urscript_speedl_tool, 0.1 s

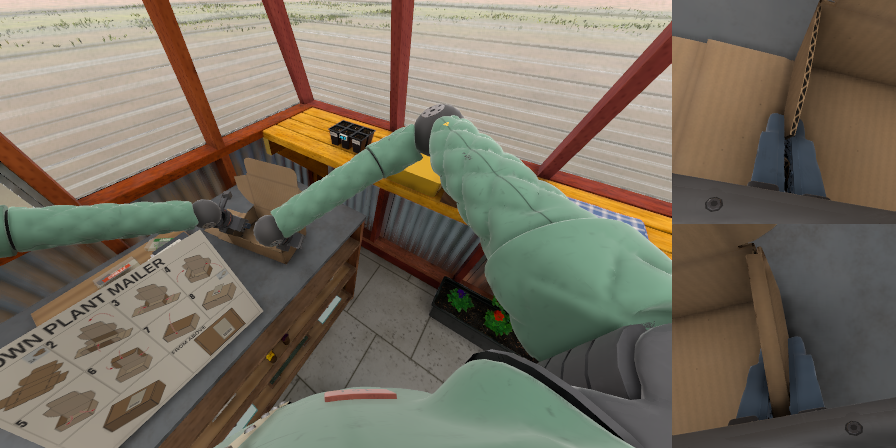R -139 651 511, 21 84 50, 93 0 -38, 9. L -350 656 590, 22 82 52, 92 0 -38, 3. Base. Head -13 47. Camera 1478, 0 74 67, 100 0 0

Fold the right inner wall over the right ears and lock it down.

speedl(in_tool([-0.007, -0.002, 0.019, -0.08, -0.01, 0.00]), a=5) # right
rq_move(237) # right
speedl(in_tool([0.000, 0.000, 0.000, 0.00, 0.00, 0.00]), a=5) # left
rq_move(244) # left
set_base([0.000, 0.000, 0.00])
set_head([0.00, 0.00])
